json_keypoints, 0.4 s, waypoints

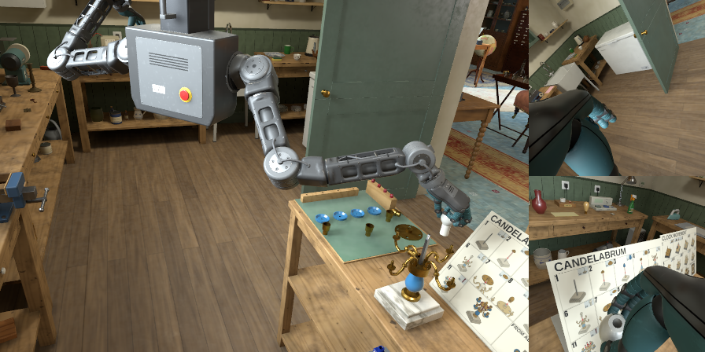R 15 -878 285, 34 -7 -94, -20 -98 0, 30, tips 15 22 124, 24 67 126, 6 68 125, -10 43 56. L 325 501 572, 0 0 -100, -100 0 0, 96, tips 15 12 123, 21 -106 124, 4 -106 125, -13 -107 122. Base. Camera -1062 -793 861, 81 37 -46, 44 -89 6
{"right": {"points": [-25.3, -870.3, 397.8, 20.2, -853.8, 285.2, 10.2, -903.0, 285.1], "thumb": [15.3, 22.5, 124.5], "index": [24.4, 67.2, 125.8], "middle": [5.6, 68.1, 124.9], "ring": [-9.9, 42.8, 56.1]}, "left": {"points": [324.8, 500.9, 691.6, 266.9, 501.0, 571.6, 382.9, 500.9, 571.7], "thumb": [15.0, 12.0, 123.1], "index": [21.1, -105.7, 124.2], "middle": [4.0, -106.2, 125.3], "ring": [-12.6, -106.9, 121.5]}, "base": [0.0, 0.0, 0.000]}

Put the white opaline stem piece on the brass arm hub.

{"right": {"points": [-114.2, -829.4, 452.2, -70.2, -819.8, 339.6, -77.0, -854.7, 339.6], "thumb": [16.9, 41.1, 120.3], "index": [22.4, 58.4, 123.4], "middle": [5.6, 60.3, 122.2], "ring": [-9.9, 42.3, 56.2]}, "left": {"points": [324.9, 501.0, 691.9, 266.8, 501.1, 572.0, 382.8, 501.1, 571.9]}}
